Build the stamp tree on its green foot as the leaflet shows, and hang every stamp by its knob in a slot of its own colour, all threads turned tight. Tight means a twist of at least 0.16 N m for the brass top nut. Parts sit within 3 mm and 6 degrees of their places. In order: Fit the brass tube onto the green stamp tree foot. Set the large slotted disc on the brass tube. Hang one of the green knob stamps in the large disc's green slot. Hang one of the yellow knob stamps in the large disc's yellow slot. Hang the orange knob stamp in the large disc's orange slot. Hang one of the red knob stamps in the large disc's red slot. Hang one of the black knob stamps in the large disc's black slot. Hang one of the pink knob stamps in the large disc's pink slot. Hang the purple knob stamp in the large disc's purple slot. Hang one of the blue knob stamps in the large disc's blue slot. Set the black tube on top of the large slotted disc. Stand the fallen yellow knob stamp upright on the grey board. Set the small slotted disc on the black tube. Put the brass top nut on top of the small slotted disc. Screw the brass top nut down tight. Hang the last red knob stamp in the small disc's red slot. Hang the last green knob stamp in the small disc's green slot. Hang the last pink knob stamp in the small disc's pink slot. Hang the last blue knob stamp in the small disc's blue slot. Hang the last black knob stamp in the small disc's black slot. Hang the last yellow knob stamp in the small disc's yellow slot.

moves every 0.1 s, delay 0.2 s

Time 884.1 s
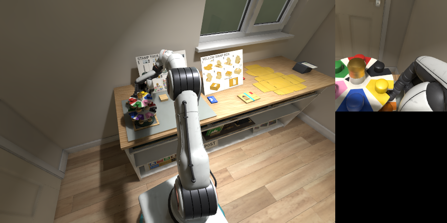C546 R463637412495591459401500512019t521538676i522594678m509562594r486559582l469557575e515557339

Rm500500507r500500503l500500502
Rr500500503l500500502
Rm500501503l500500502
Rr500500503l501500502
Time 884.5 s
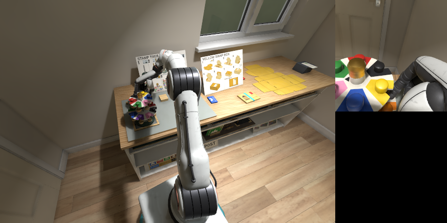C546 R463637412495591459401500512021t521536676i522597678m509561603r486558589l469556581e515557339

R501498500i499500500r500500503l501500502
R501494502l501500502
R501490505t500497500i499503500m500500501l500499502
R502487513t500491500i500508500
R503485519t500486500i500513500
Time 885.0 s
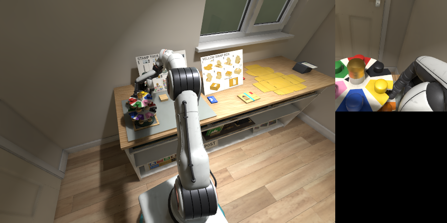C546 R463637412495591459401500512022t521536676i522597678m509562605r486557593l470556583e515557339

R506479514t500487500i500513500
R508470505
R510459500
R511453499
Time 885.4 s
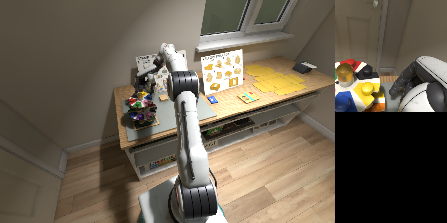C546 R465630419495591459401500512040t521524676i521610678m509562606r486557593l469555585e515563343

R512452499
R511452499
R510457498
R509463498
